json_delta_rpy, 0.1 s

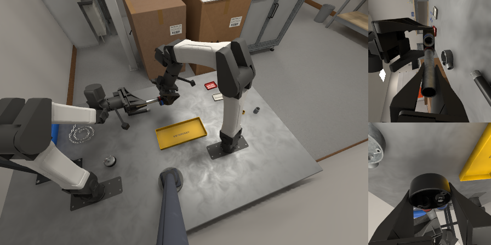R 365 -99 96, -10 50 -86, -98 -19 1, 64. L 353 20 115, 18 -97 -18, 18 21 -96, 19. Camera -96 -22 630, 48 -17 -86, -33 -94 0

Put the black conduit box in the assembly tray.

{"right": {"position": {"x": -0.1, "y": 0.3, "z": 0.1}, "grip": 0.72}, "left": {"position": {"x": 0.6, "y": 0.5, "z": -0.5}, "rotation": {"roll": 2.7, "pitch": -12.1, "yaw": -2.7}, "grip": 0.12}}
